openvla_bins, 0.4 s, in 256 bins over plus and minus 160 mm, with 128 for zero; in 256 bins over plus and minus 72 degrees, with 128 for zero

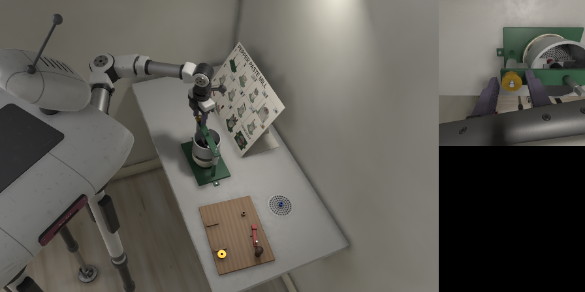R -77 -112 1499, -9 61 79, 59 68 -45, 42. Camera 1304, 9 -61 -79

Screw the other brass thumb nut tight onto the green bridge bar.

133 115 95 128 126 126 97
